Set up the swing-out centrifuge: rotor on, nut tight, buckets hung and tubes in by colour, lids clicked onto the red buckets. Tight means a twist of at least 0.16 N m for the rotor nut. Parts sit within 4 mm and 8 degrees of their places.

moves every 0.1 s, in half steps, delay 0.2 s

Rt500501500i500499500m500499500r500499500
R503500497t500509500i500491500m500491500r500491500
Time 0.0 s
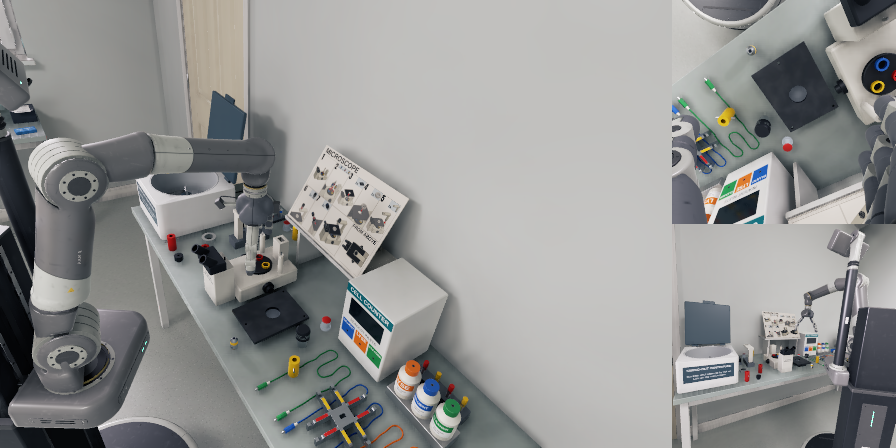C533 R465672480500600500496500600152t500408676i530590678m500590678r470590678e395588412

R508500492t500512500i500488500m500488500r500488500
R526500474500504500500t500507500i500499500m500499500r500499500
R547500454500506500500t500507502i500498501m500498501r500498501
R564500439500506500500t500499499i500497499m500497499r500497499
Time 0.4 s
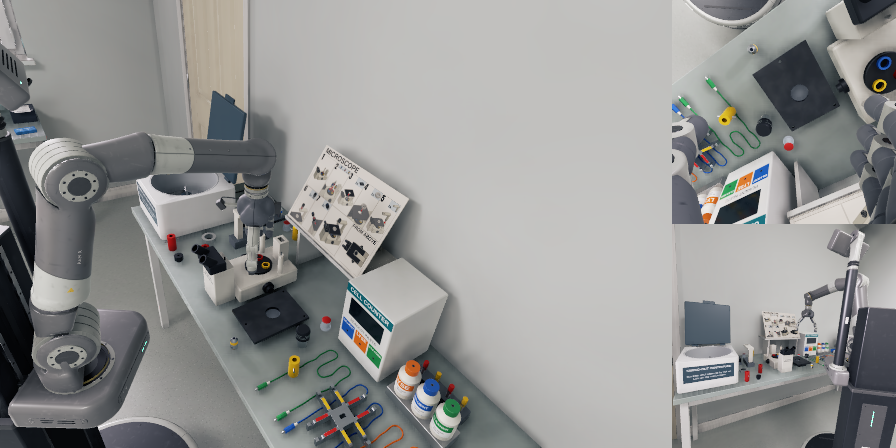C533 R469672476500600500498500600142t500418677i530583679m500583679r470583679e395588412

R572500430500508500500t500501499i500497499m500497499r500497499
R577500425500510500500t500501498i500498499m500498499r500498499
R579500424500508500500t500508502i500497501m500497501r500497501
R579500424500508500500t500519503i500490502m500490502r500490502
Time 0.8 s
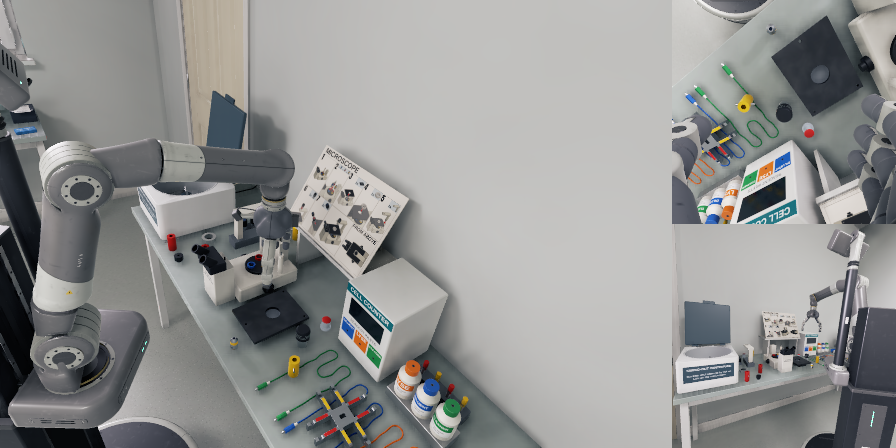C533 R483672463500600500503500600136t500419676i530579678m500579678r470579678e400589411

R577504425499508498500t500502500i500498500m500498500r500498500
R577516427499508498500t500507501i500495501m500495501r500495501
R577536427499510498500t500490498i500505499m500505499r500505499
R577562427500510500500t500492498i500504499m500504499r500504499
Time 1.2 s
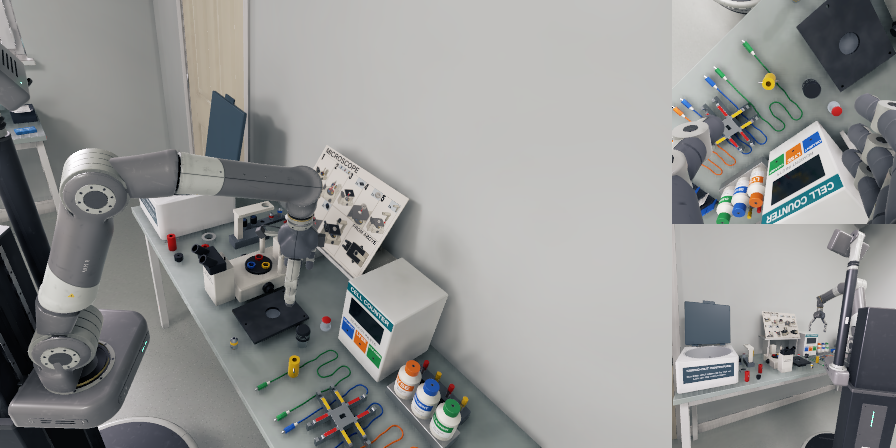C533 R500673446500600500509500600122t500428678i530574679m500574679r470574679e409592409

R577582425500508500500
R577592425499508498500
R577596425499508498500
R577596427499508498500
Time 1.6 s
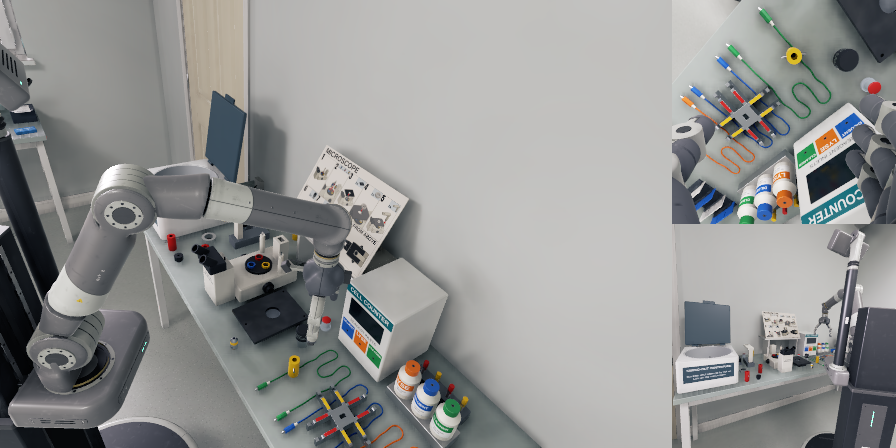C533 R517690430499600500516500599133t500421676i530577678m500577678r470577678e424598408

R577598427499508498500
R567598436499508496500
R552596448499506496500
R533596468499504498500
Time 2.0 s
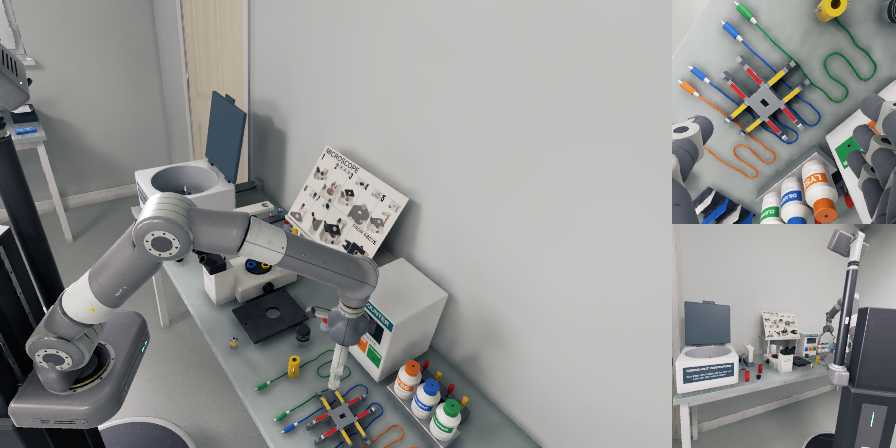C533 R533712414499600500522500598134t500421676i530577678m500577678r470577678e441610404

R517596487
R506592498
R499582502
R499560502
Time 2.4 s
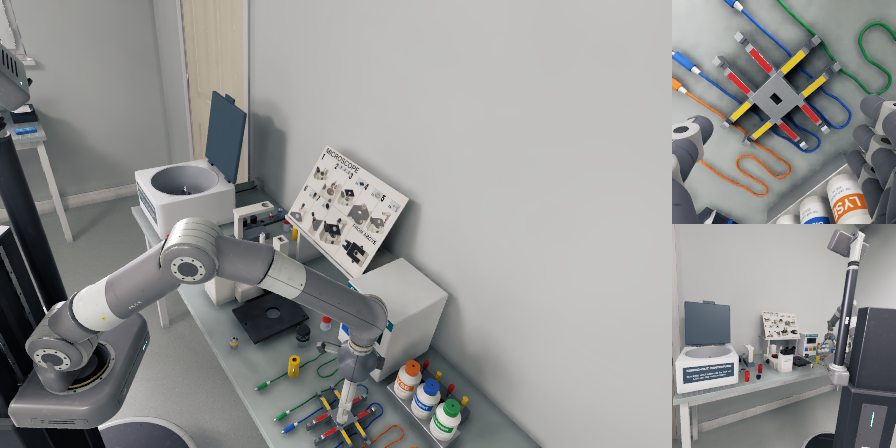C533 R538732409499600500524501597134t500421676i530577678m500577678r470577678e451619402

R499536502
R499514502
hold
hold
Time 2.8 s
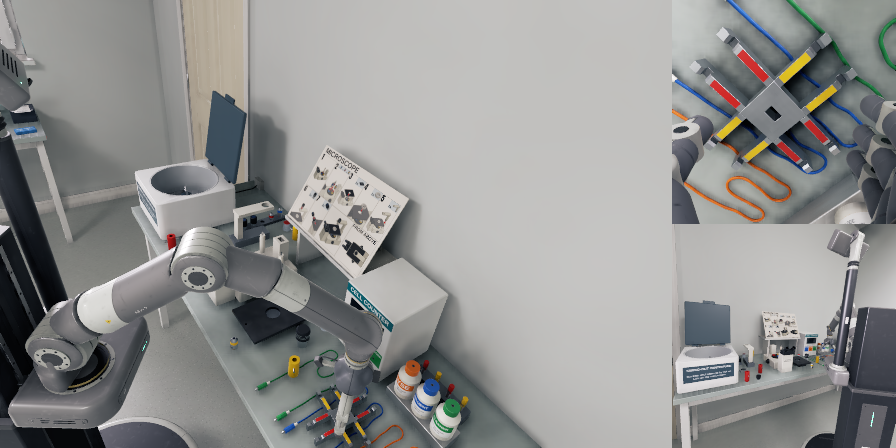C533 R538742410499600500524500597134t500421676i530577678m500577678r470577678e453622403

R501504502
R501510502501498498500
R501524502
R500536500
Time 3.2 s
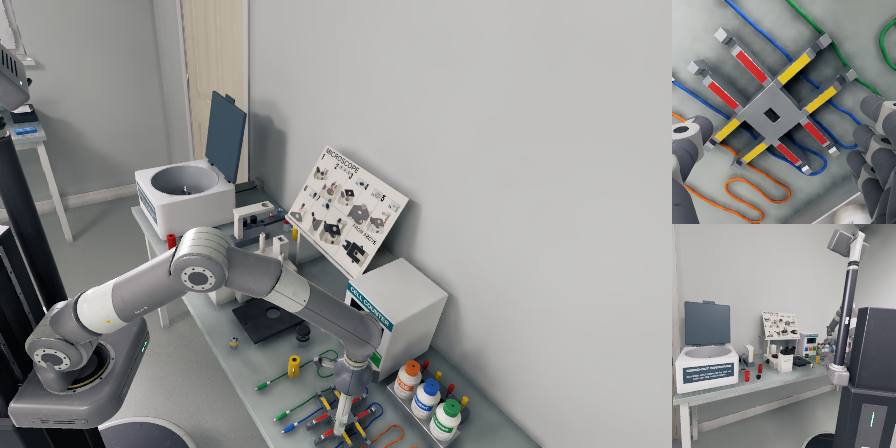C533 R538743410500600500523500597134t500421676i530577678m500577678r470577678e453623402

R500544500
R499542498
R498528499
R500514500
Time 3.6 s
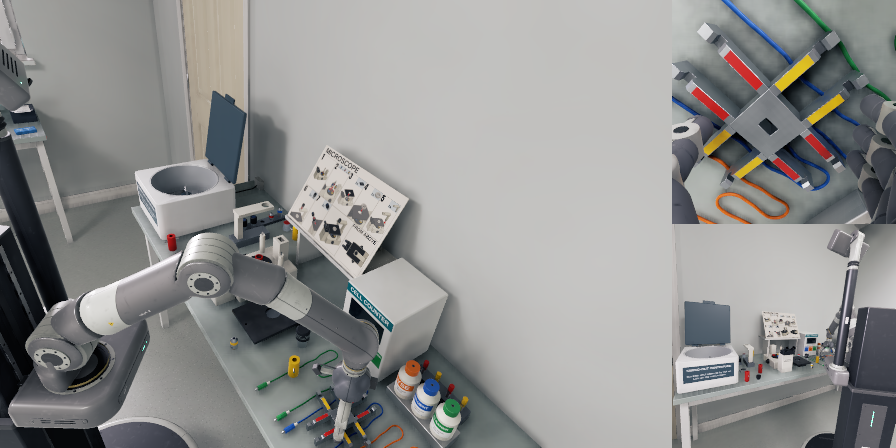C533 R538752410500600500523500597134t500421676i530577678m500577678r470577678e456627402

hold
R500502500
Rt500505500i500496500m500496500r500496500
Rt500513500i500488500m500488500r500488500
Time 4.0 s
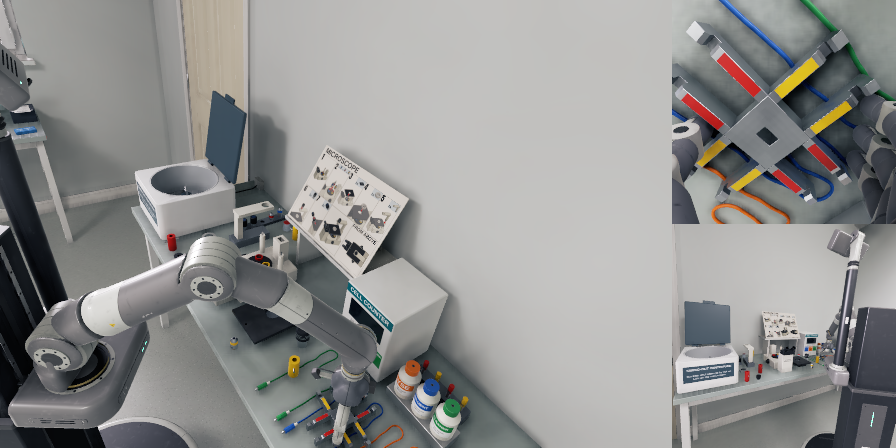C533 R538753410501600500523499597132t500421676i530577678m500577678r470577678e457627402

hold
Ri500489500m500489500r500489500
Rt500494500i500496500m500488500r500501500
Rt500492500i500501500m500488500
Rt500502501i500498500m500499500r500497500
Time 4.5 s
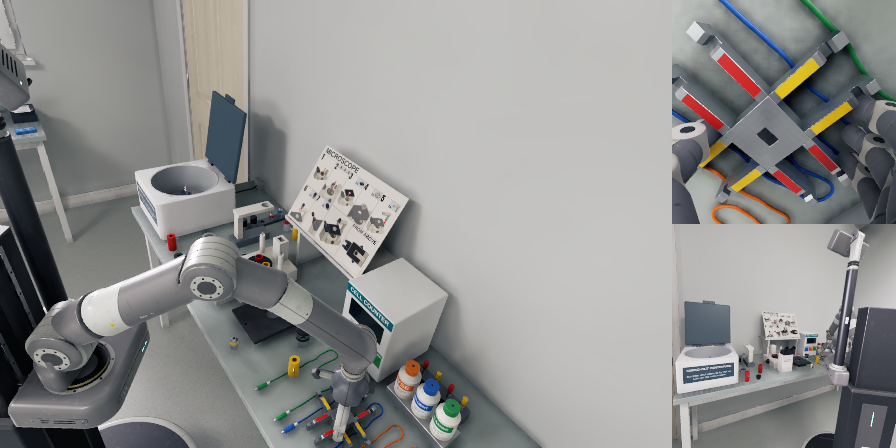C533 R538753410501600500523499597111t500430676i530567678m500564678r470567678e457627402

Rt500518502i500491501m500497501r500489501
Rt500531501i500484501m500492501r500483501
Rt500532500i500483501m500488500r500482501
Rt500533498i500478500m500487499r500477500
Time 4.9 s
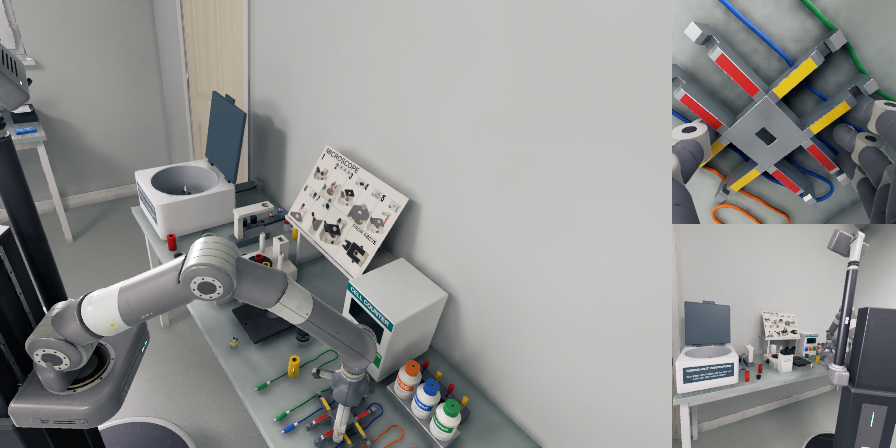C533 R538753410501600500523500597101t500431677i530565678m500555679r470566678e457627402

Rt500533497i500475499m500492499r500475499
Rm500494499
hold
hold
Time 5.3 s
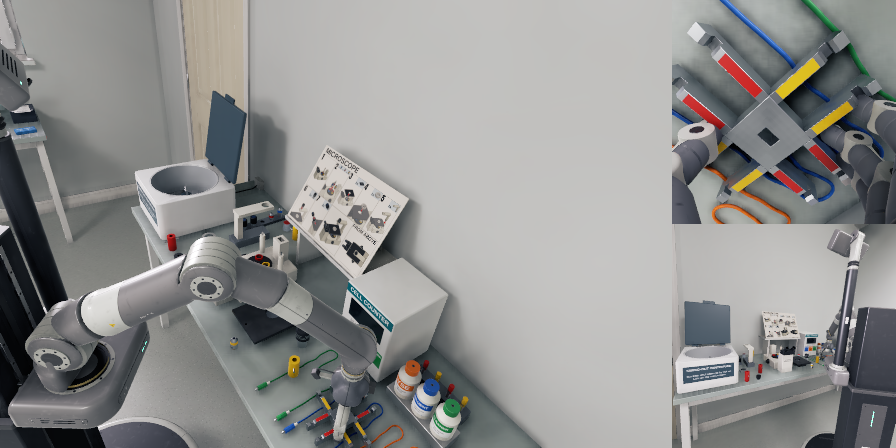C533 R538753410501600501523499597085t500433676i530566678m500542678r470566678e457627402

R500490500
R496476495
R490444478500504500500
R480414458500506500500
R469390432498510501500
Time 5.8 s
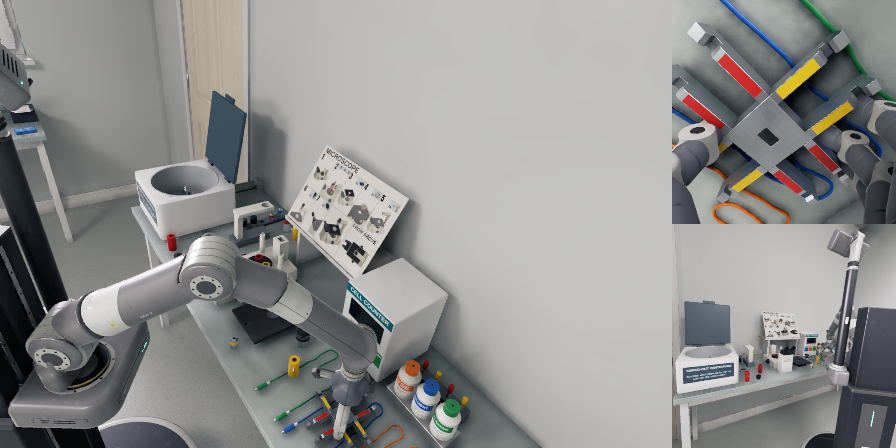C533 R537748408500600501524499597085t500434676i530566678m500541678r470566678e455624401

R458382410498512501500
R453382399500514500500
R451384397500516500500
R451384399499516502500
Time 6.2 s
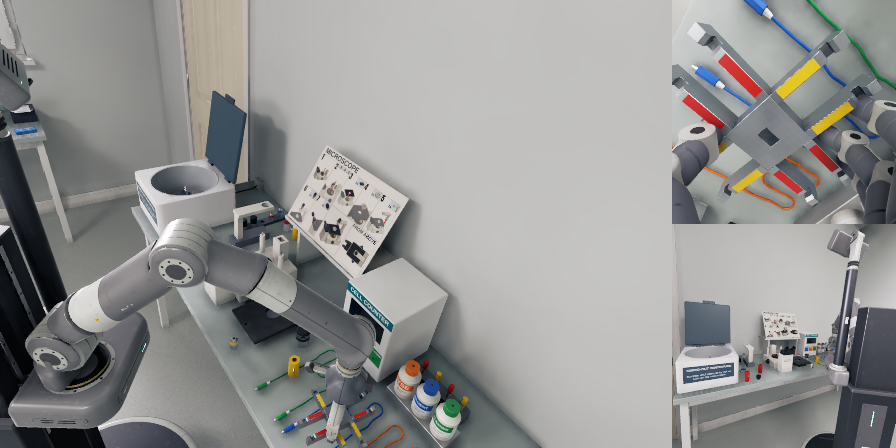C533 R530728393501600500531499595085t500434676i530566678m500541678r470566678e440609394

R451388399499514502500
R451408397501514502500
R451432397501514502500
R455462405499514502500
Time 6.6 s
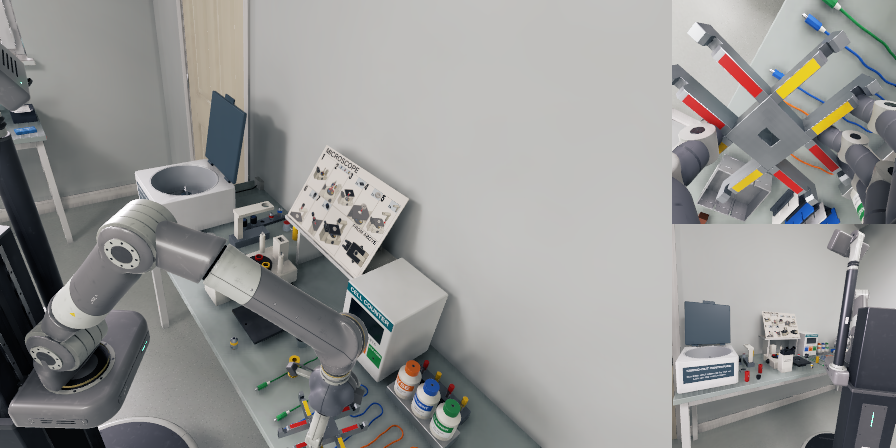C533 R519704371501600501541499591085t500434676i530566678m500541678r470566678e426600389

R460484416498512501500
R474494443498508501500
R485496469
R495496491
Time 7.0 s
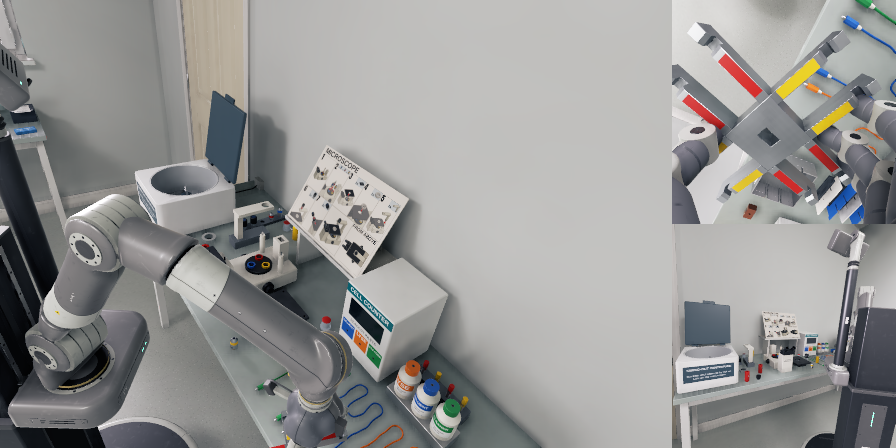C533 R510697352501600501550499587085t500434676i530566678m500541678r470566678e421598385

hold
R500496500
hold
hold
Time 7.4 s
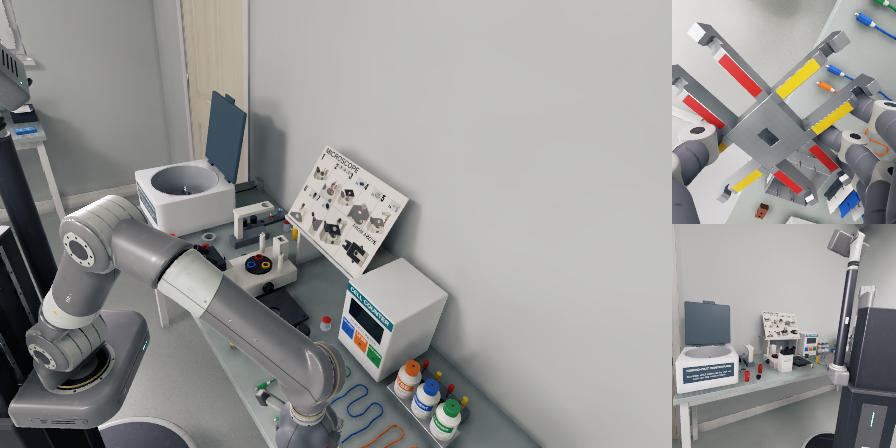C533 R509697349501600500550499586085t500434676i530566678m500541678r470566678e421598384

B500500506
B500500516
B500500528
R501496504 B500500539
R501496504 B500500549
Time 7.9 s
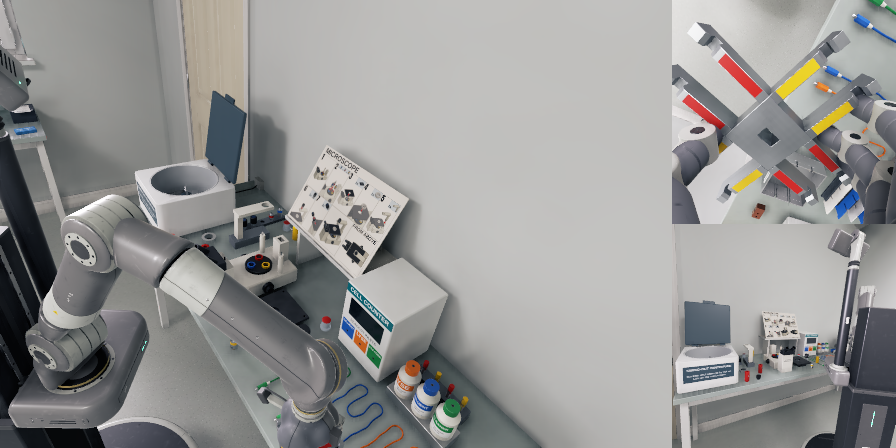C533 R511697354501600500548499588085t500434676i530566678m500541678r470566678e422598387

B500500557
R499496502 B500500564
B500500570
B500500575
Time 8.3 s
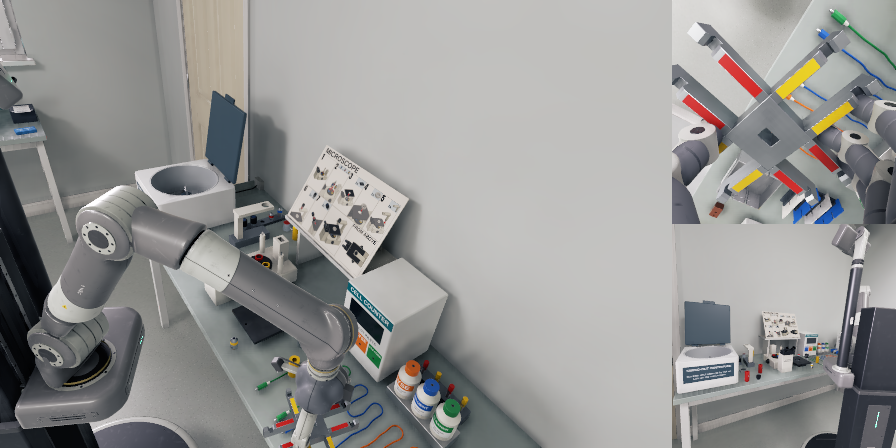C533 R517697382501600501531499595085t500434676i530566678m500541678r470566678e423598397

B500500577
B500500577
R498496501 B500500576
B500500574
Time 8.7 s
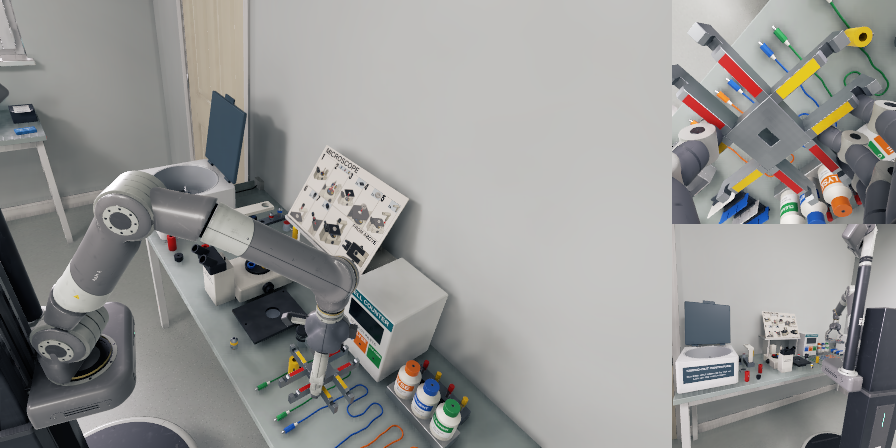C533 R517697414501600501511499599085t500434676i530566678m500541678r470566678e422598411

B500500570
B500500563
B500500555
R501498498 B500500547
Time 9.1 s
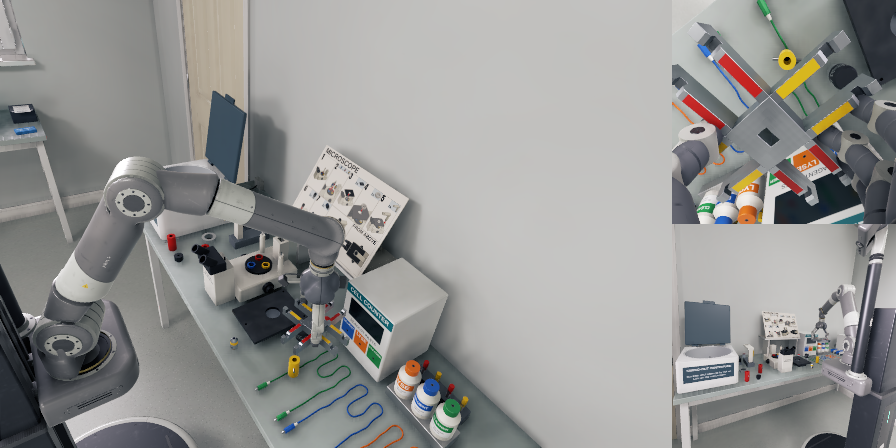C533 R510697448500600501489500599084t500434676i530566678m500541678r470566678e418598424

B500500538
R501496498 B500500526
B500500515
R501496496500502500500 B500500506
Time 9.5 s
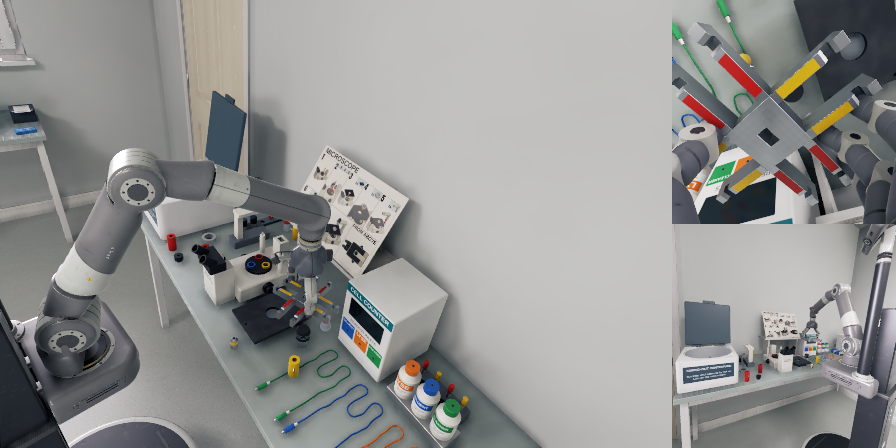C533 R502698467500600501476500597084t500434676i530566678m500541678r470566678e415598431

B501500506
B504500511
B506500520
B507500528
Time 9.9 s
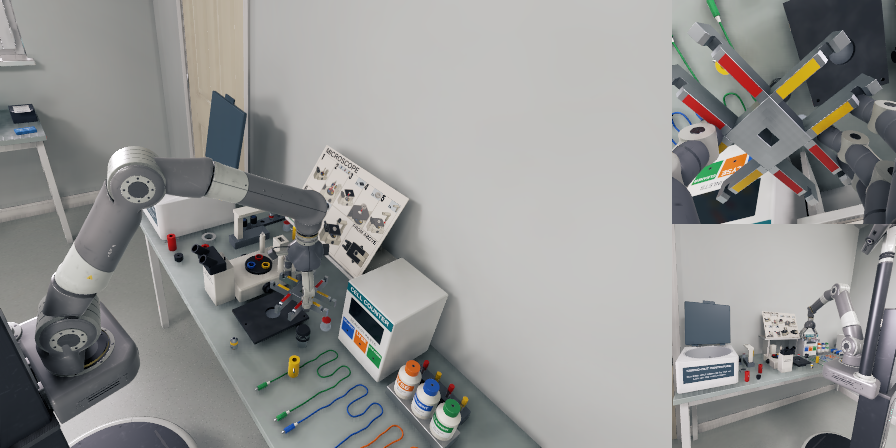C533 R501697470500600501474499597084t500434676i530566678m500541678r470566678e414598432

B509500535
R498496501 B511500542
R499496502 B513501548
B515501554
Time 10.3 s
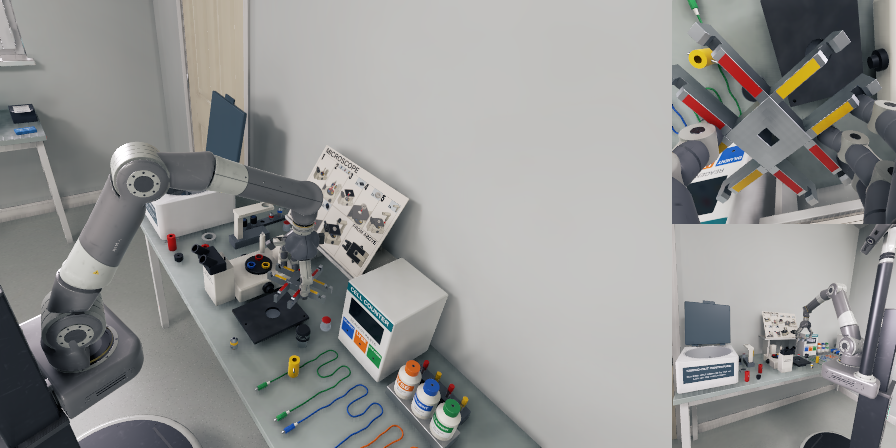C533 R495697488500600501464499593084t500434676i530566678m500541678r470566678e413598440

B516501559
B517501564
R498498501 B518501569
B520501573
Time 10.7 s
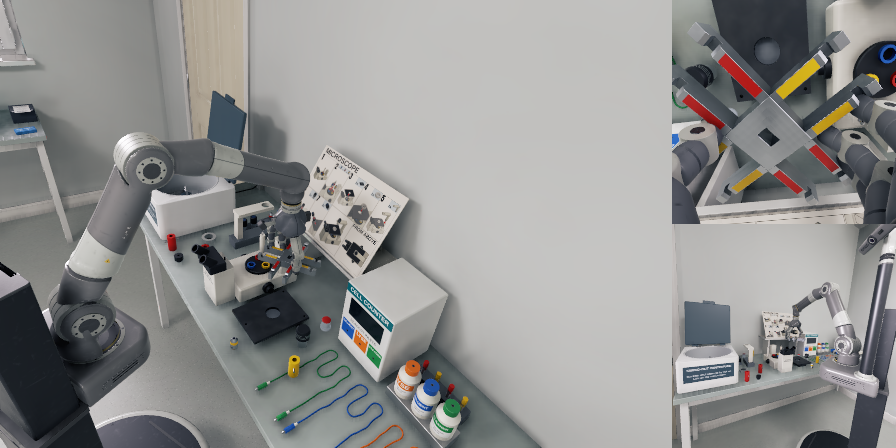C533 R483697512500600501450499586084t500434676i530566678m500541678r470566678e409598454

R498496501500498500500 B520502576
B521502579
R498496501 B522502580
B522502580
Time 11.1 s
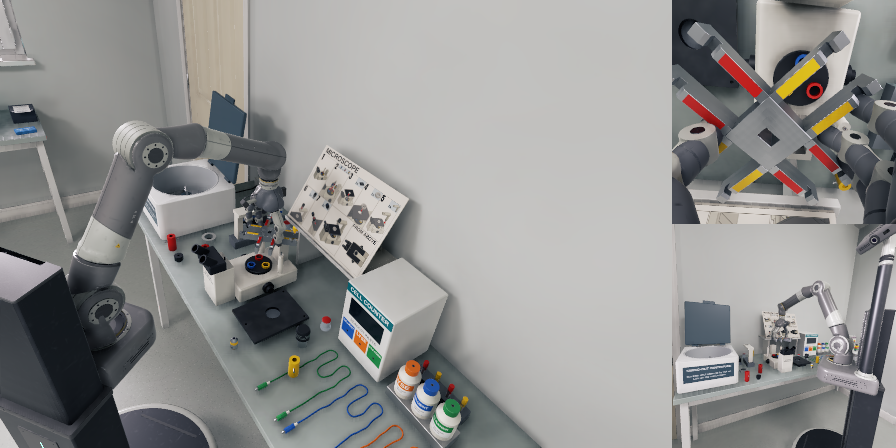C533 R455697548500600501428499570084t500434676i530566678m500541678r470566678e400598471

B522502582
B522502582
B522502581
B521502579
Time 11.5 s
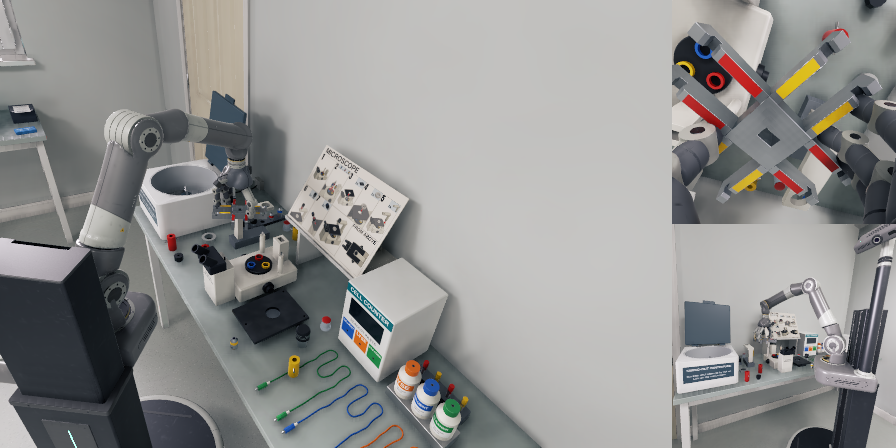C533 R425698572499600501415499552084t500434676i530566678m500541678r470566678e387598487

B521502577
B520502575
B519502571
B518502567
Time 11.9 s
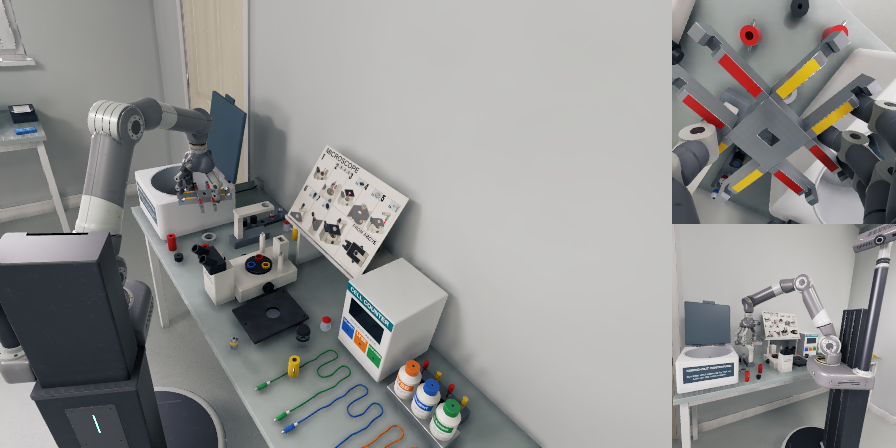C533 R387697590499600501405499530084t500434676i530566678m500541678r470566678e371598498

B517502562
B515501557
B514501551
R503494497 B512501547
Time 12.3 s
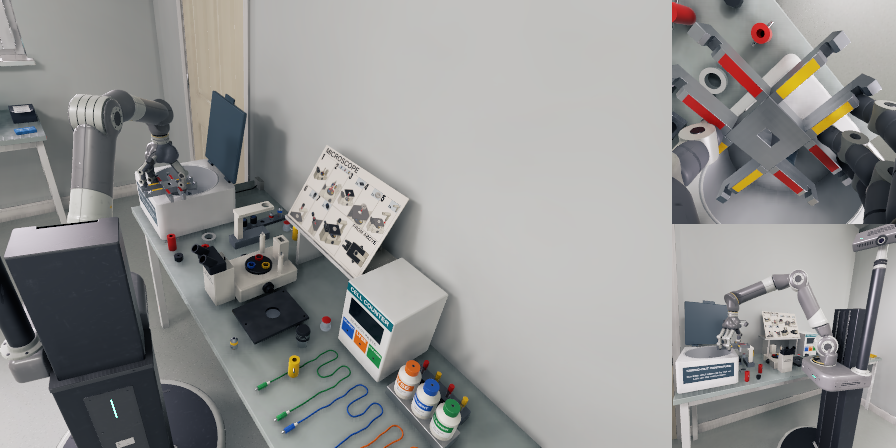C533 R353698597499600500401499510084t500434676i530566678m500541678r470566678e356598503

R502496499 B510501541
R502496499 B508501534
B507501526
R502496499 B505501519
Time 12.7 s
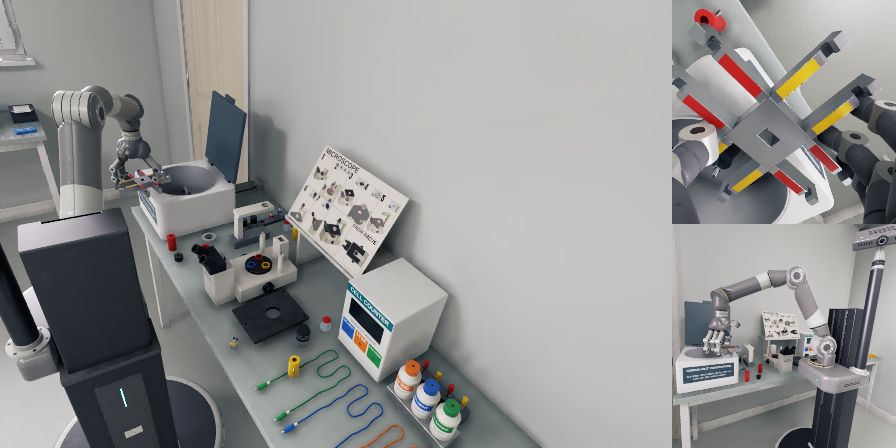C533 R330697598499600500400499497084t500434676i530566678m500541678r470566678e346598505

R502496499 B503501512
R504496499500502500500
hold
hold
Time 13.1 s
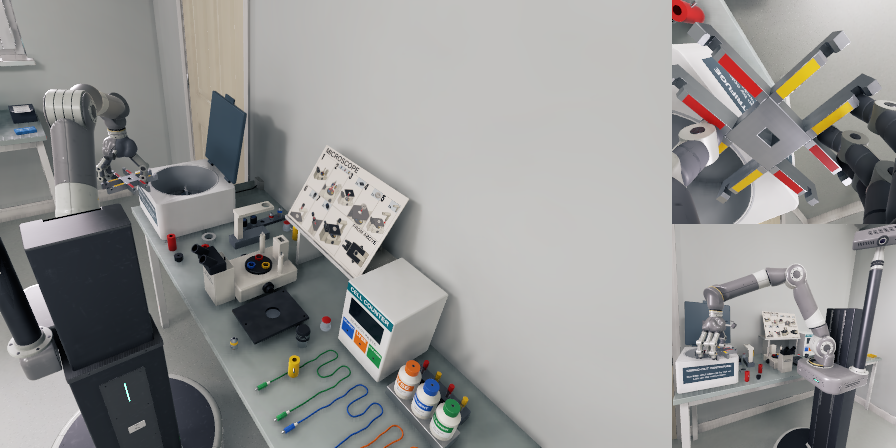C533 R322697598499600500400499492084t500434676i530566678m500541678r470566678e343598506

hold
R506486507 B500500500
R515474517500502500500
R535476538500506500500
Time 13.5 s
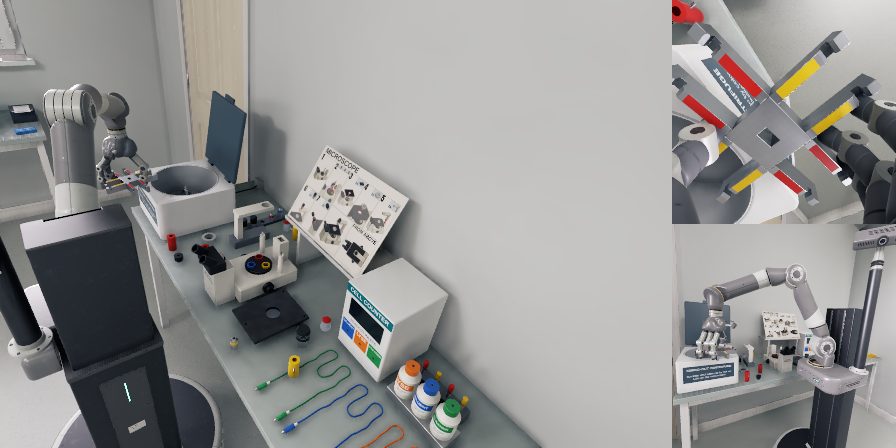C533 R322697598499600500400499493084t500434676i530566678m500541678r470566678e343598506

R554486560500508500500
R567494577500510500500
R573496583500510500500
R573496583500510500500
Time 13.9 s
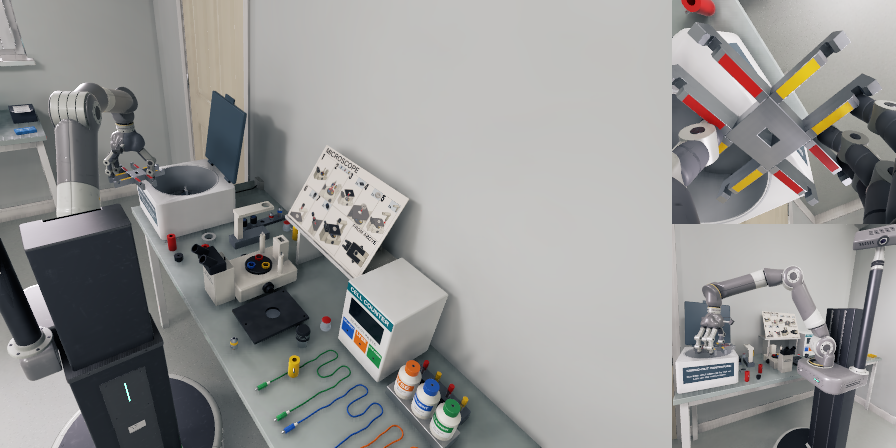C533 R331693608499600500400499497084t500434676i530566678m500541678r470566678e345603515

R573498583502512499500
R575498583501512498500
R572496582501510498500
R562496572502508499500
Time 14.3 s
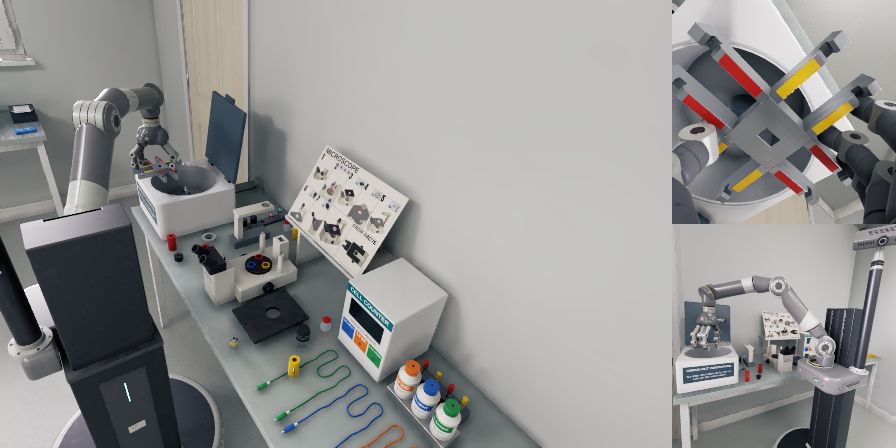C533 R349693629499600499400499507084t500434676i530566678m500541678r470566678e350616531

R550496561502508499500
R540496547504506499500
R527502530
R515506517502502499500
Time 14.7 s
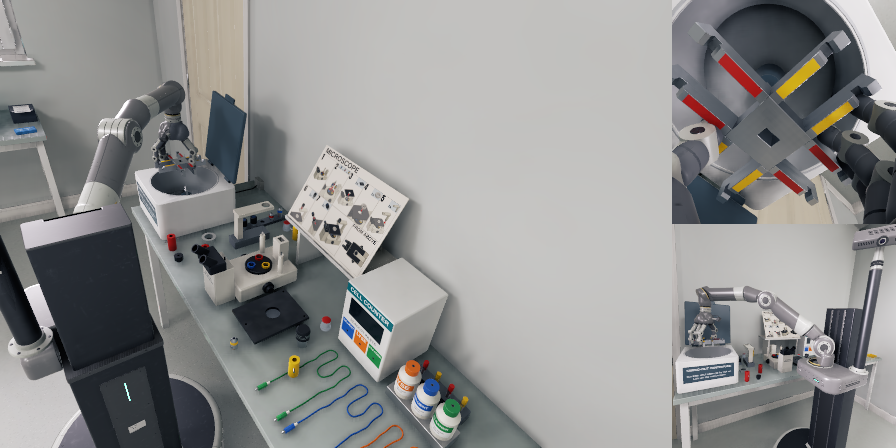C533 R361694643499600500401499513084t500434676i530566678m500541678r470566678e356633544

R504512505
R500514500
R499506498
hold
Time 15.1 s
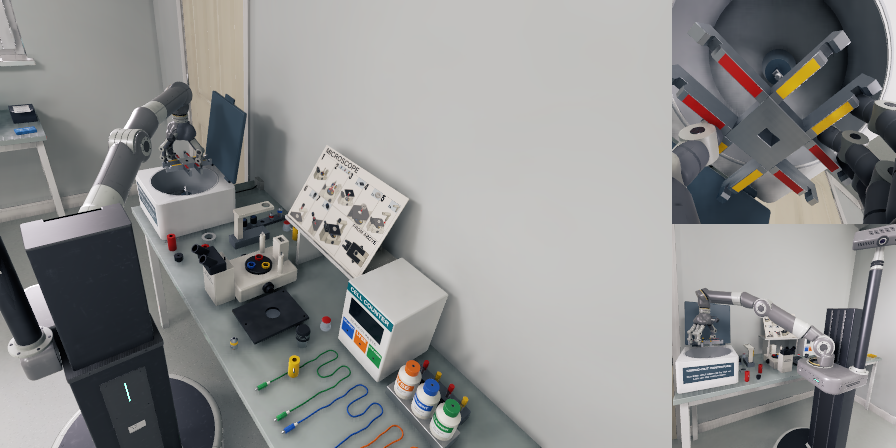C533 R363697645499600500401499514084t500434676i530566678m500541678r470566678e357637546

hold
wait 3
R499494498
hold
hold
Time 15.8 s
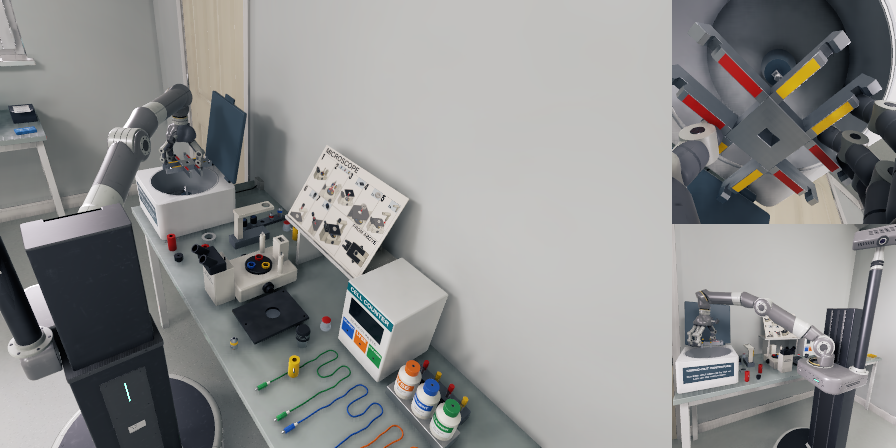C533 R363697645499600501401499514084t500434676i530566678m500541678r470566678e357636546

hold
R500498494
R498502486
R493514475
